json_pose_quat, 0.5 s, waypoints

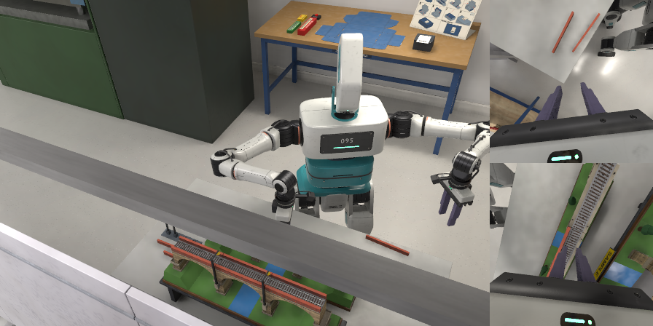R 451 -266 220, 1 0 -100, 97 -24 1, 21. L 420 320 223, 0 -1 -100, -99 -17 0, 48. Base. Camera 1484 -344 1444, -76 -3 -64, 2 100 -8
{"right": {"position": [0.451, -0.266, 0.220], "rotation": [0.001, 0.789, 0.615, 0.002], "gripper": 0.021}, "left": {"position": [0.420, 0.320, 0.223], "rotation": [0.003, 0.763, -0.646, 0.001], "gripper": 0.048}, "base": [0.000, 0.000, 0.000]}

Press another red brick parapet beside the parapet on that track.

{"right": {"position": [0.387, -0.448, 0.209], "rotation": [-0.001, 0.826, 0.563, -0.002]}, "left": {"rotation": [0.002, 0.763, -0.646, 0.001]}}
